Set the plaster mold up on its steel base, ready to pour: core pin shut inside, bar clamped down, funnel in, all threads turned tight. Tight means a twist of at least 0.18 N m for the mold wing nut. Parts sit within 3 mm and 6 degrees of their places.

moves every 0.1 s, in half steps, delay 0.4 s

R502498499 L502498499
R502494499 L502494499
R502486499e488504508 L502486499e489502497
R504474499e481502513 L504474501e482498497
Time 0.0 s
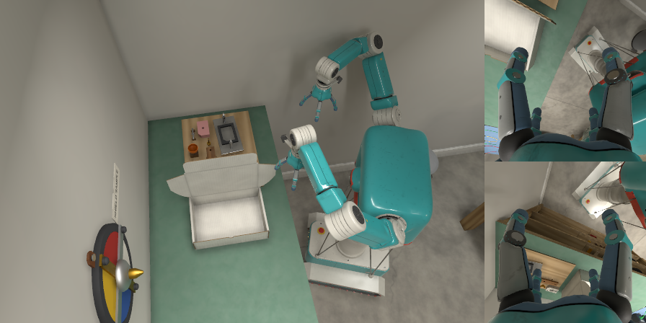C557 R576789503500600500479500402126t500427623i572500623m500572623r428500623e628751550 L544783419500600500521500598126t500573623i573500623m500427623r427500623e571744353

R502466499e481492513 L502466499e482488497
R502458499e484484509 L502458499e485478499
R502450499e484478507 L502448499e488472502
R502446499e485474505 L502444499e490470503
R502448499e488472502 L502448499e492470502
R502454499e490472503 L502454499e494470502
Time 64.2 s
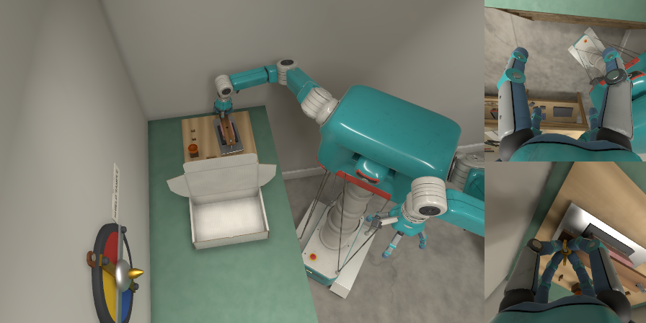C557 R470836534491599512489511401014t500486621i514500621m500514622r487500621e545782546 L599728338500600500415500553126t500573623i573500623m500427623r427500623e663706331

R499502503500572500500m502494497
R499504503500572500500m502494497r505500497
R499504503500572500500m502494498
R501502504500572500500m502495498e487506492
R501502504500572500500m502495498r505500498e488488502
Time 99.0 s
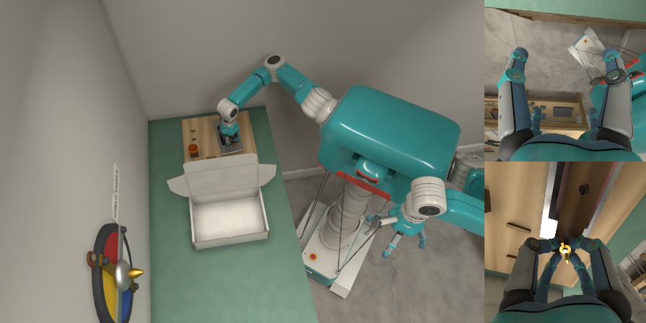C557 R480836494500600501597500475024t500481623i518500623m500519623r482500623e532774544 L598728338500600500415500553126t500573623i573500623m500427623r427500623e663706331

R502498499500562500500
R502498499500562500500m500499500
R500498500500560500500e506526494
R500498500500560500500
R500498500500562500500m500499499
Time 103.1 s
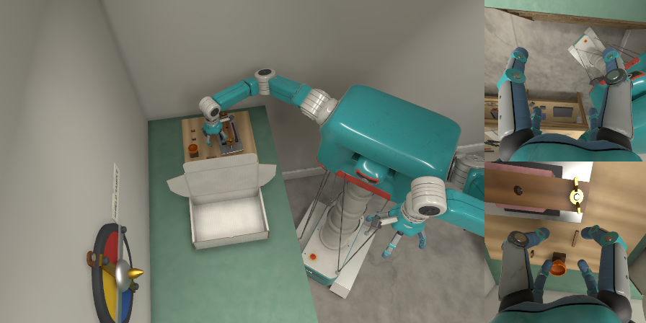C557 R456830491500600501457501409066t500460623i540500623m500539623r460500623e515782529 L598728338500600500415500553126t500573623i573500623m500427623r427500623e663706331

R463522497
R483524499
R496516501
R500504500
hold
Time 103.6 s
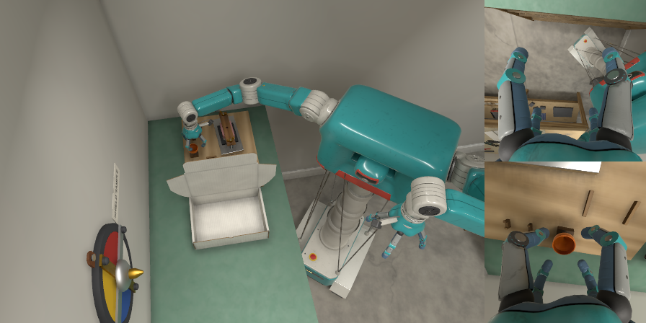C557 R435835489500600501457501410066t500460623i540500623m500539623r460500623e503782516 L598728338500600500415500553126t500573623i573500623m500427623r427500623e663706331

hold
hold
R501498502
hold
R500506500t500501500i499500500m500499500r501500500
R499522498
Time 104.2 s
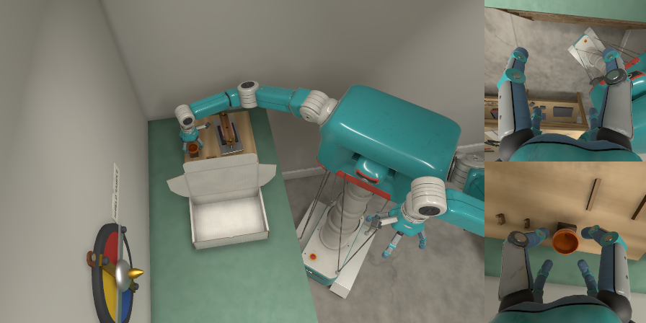C557 R435837489500600501457501410066t500460623i540500623m500539623r460500623e503783515 L598728338500600500415500553126t500573623i573500623m500427623r427500623e663706331

R500530500t500505500i495500500m500495500r505500500
R500528500t500506500i495500500r505500500
R500520500i495500500m500495500r505500500
Rt500503499i496500499r504500499
R503500501t500507498i491500498m500491498r510500498
Rt500502499i497500499m500498499r503500499
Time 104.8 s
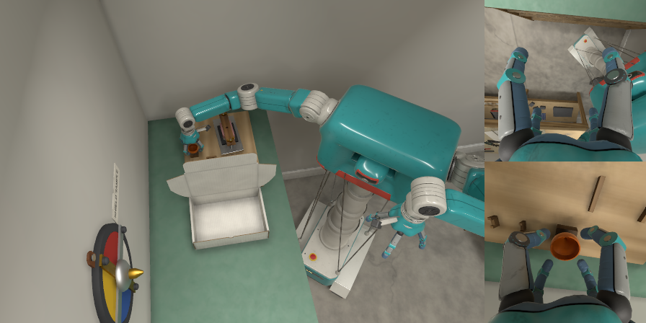C557 R434843488500600501457501410057t500465624i536500623m500536623r464500623e503785513 L598728338500600500415500553126t500573623i573500623m500427623r427500623e663706331

Rt500505499i493500499m500493499r507500499
Rt500503501i497500501m500497501r503500501
hold
Rt500499500i499500500m500498500r502500500
Rt500503498i493500497m500493497r507500497
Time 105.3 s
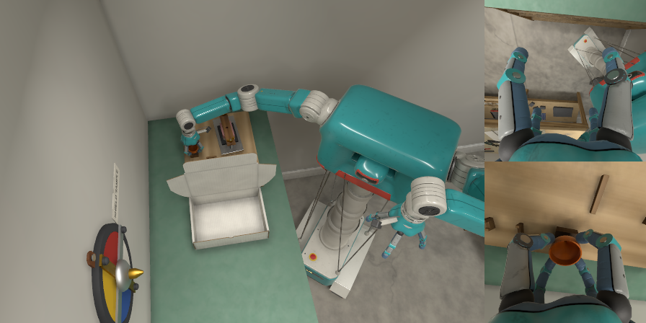C557 R435844488500600501457501410045t500471622i529500622m500529622r471500622e503786513 L598728338500600500415500553126t500573623i573500623m500427623r427500623e663706331

Rt500504498
Rm500494498
Rr506500498
hold
hold
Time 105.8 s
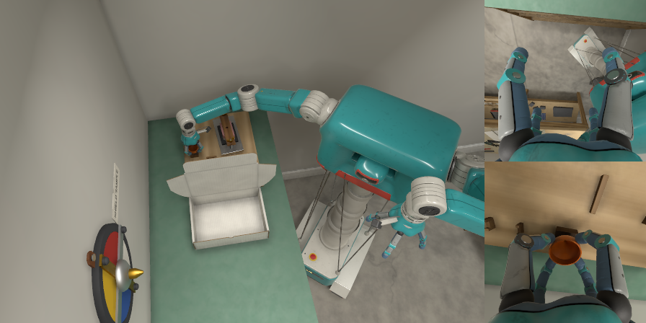C557 R434844488500600501457501410044t500471622i528500622m500528622r472500622e503786513 L598728338500600500415500553126t500573623i573500623m500427623r427500623e663706331

R500484500
R500468500
R503454503
R509448508
R523446518
R539448529
R558456542
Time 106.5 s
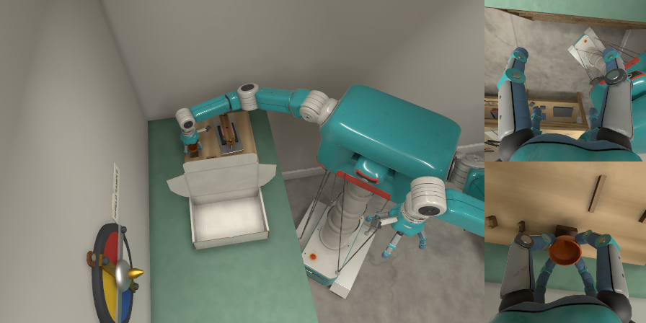C557 R435839488500600501457501410044t500471622i528500622m500528622r472500622e503784514 L598728338500600500415500553126t500573623i573500623m500427623r427500623e663706331

R571466550
R578474552
R578476552
R573478550
R566482546
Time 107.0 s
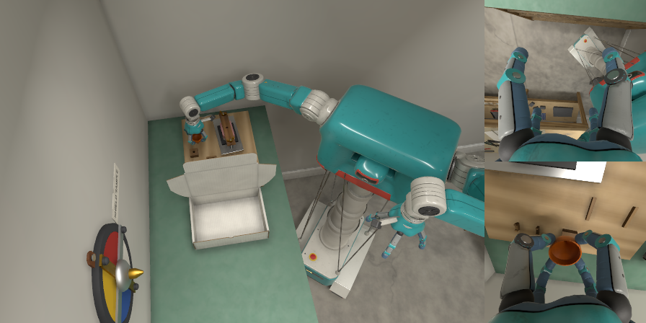C557 R447827497499600501457501410044t500471622i528500622m500528622r472500622e513779528 L598728338500600500415500553126t500573623i573500623m500427623r427500623e663706331

R557488538
R549494533
R533504523
R519514513
R508512506
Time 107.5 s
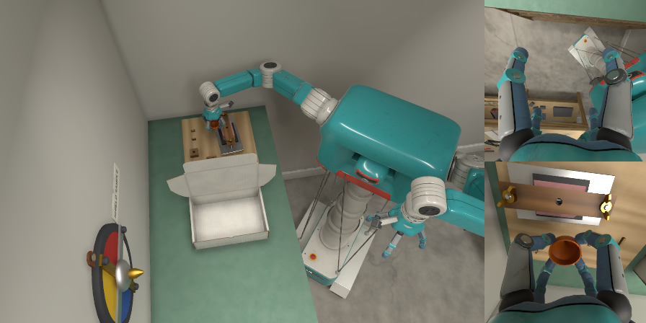C557 R466822509499600501458500409044t500471622i528500622m500528622r472500622e531779541 L598728338500600500415500553126t500573623i573500623m500427623r427500623e663706331

hold
R500500500
hold
hold
hold
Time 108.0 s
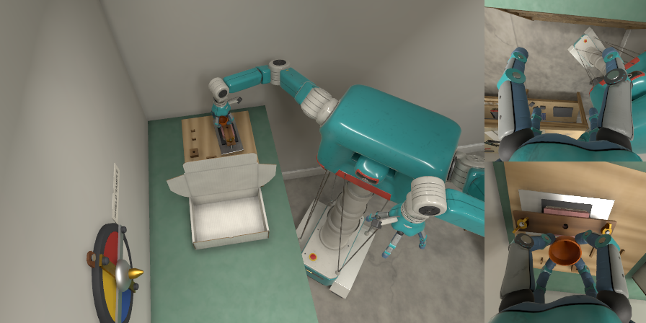C557 R470825513500600501458501409044t500471622i528500622m500528622r472500622e536780544 L598728338500600500415500553126t500573623i573500623m500427623r427500623e663706331

R509500503
R519502506
R521506508
R516510505
R509514503
R503514501i494499499r506499498
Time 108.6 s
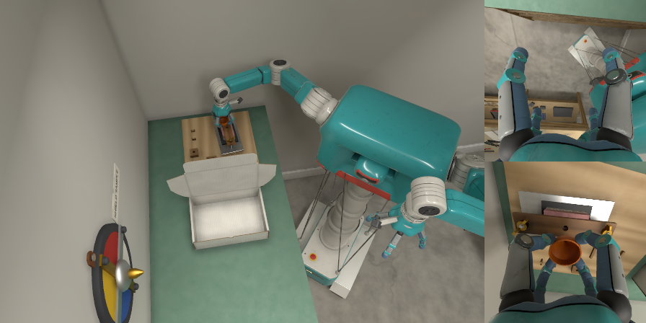C557 R472825513500600501458501409044t500471622i528500622m500528622r472500622e538780544 L598728338500600500415500553126t500573623i573500623m500427623r427500623e663706331

R500512500
R500510500
R501510502
R501510502
R500510500
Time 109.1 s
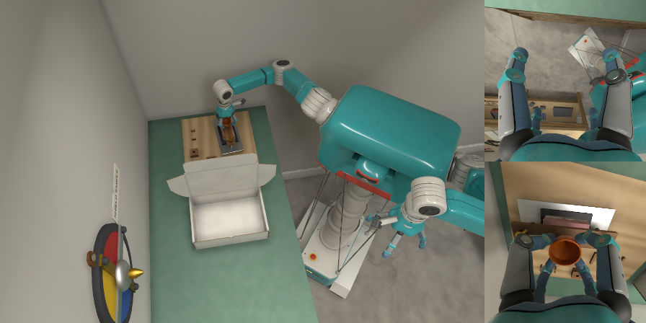C557 R474829514500600501458501409044t500471622i529500622m500528622r472500622e541781544 L598728338500600500415500553126t500573623i573500623m500427623r427500623e663706331

R500508500
R500504500
hold
Ri494499498r506499499
hold
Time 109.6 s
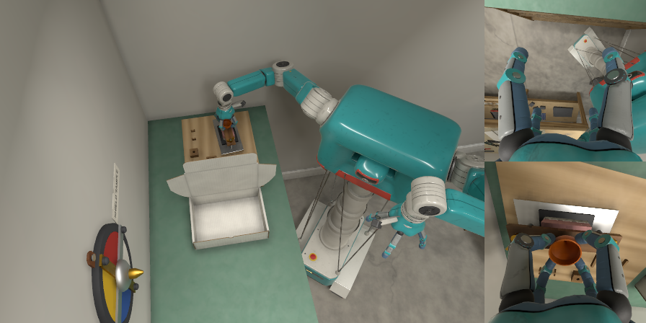C557 R474832514500600501458501409044t500471622i528500623m500528622r472500622e541783544 L598728338500600500415500553126t500573623i573500623m500427623r427500623e663706331

Rt500503499i495499499m500496499r504499499
Rt500501500i499500500m500498500r502500500
Rt500499500i501500500m500501500r499500500
R501498502t500498500i502500500m500502500r498500500
Rt500496500i504500500m500503500r497500500
Rt500495500i505500500m500504500r496500500
Rt500494500i507500500m500506500r494500500
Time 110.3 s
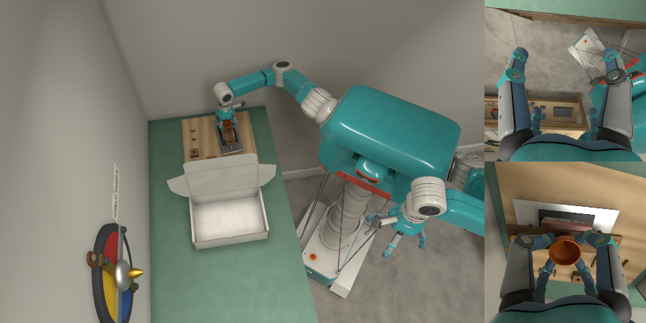C557 R474832514500600501458501409046t500470622i530500623m500530623r470500623e541783544 L598728338500600500415500553126t500573623i573500623m500427623r427500623e663706331

Rm500506500
Rr496500500
hold
hold
Rt500499501
R500494500
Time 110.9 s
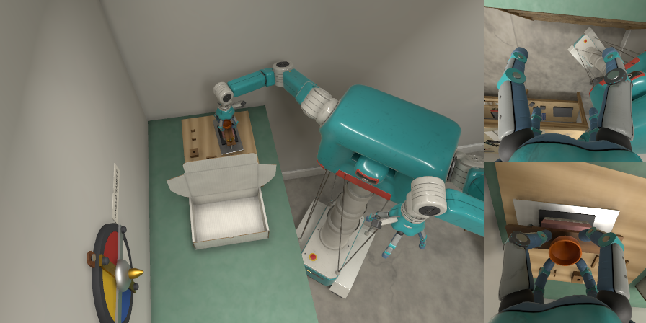C557 R474832514500600501458501409059t500464622i536500623m500536623r464500623e541783544 L598728338500600500415500553126t500573623i573500623m500427623r427500623e663706331

R500478500
R500460500
R500446500
R502436499
R500430500
R500430500
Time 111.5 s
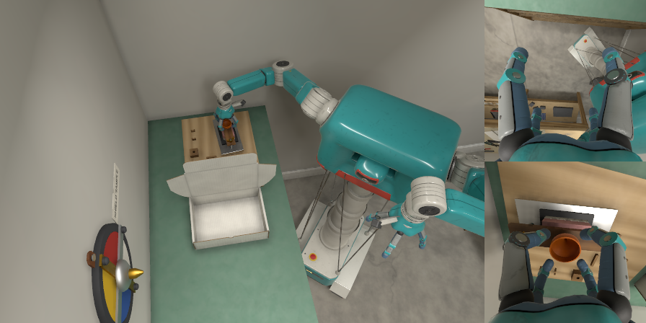C557 R474827514500600501458501409062t500462623i537500623m500537623r463500623e540781545 L598728338500600500415500553126t500573623i573500623m500427623r427500623e663706331

R500436500
R500450500
R501472502
R501490502
hold
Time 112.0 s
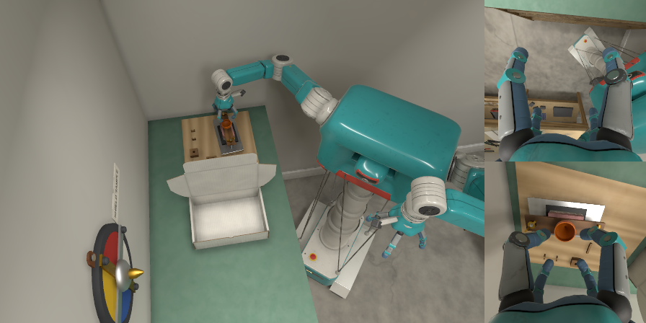C557 R474811514500600501458501409062t500462623i537500623m500537623r463500623e538774546 L598728338500600500415500553126t500573623i573500623m500427623r427500623e663706331

hold
hold
hold
hold
hold
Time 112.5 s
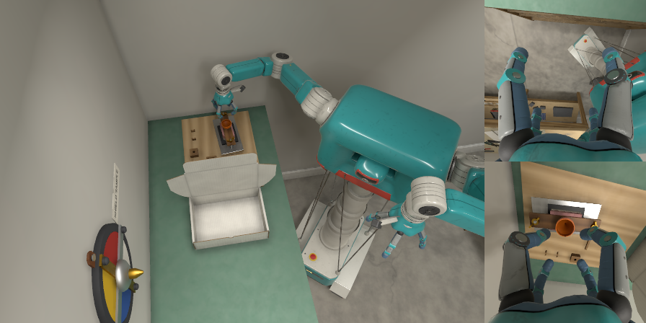C557 R474808514500600501458501409062t500462623i537500623m500537623r463500623e537773546 L598728338500600500415500553126t500573623i573500623m500427623r427500623e663706331

hold
hold
hold
hold
hold
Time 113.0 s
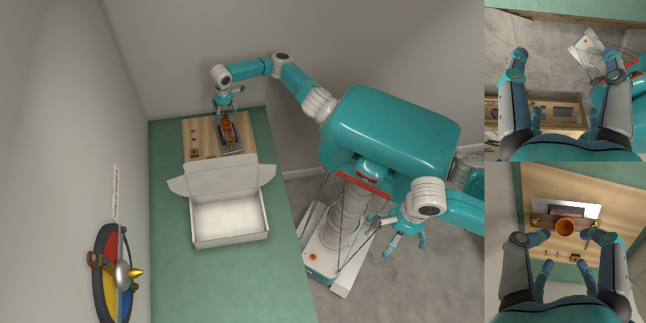C557 R474808514500600501458501409062t500462623i537500623m500537623r463500623e537773546 L598728338500600500415500553126t500573623i573500623m500427623r427500623e663706331

done
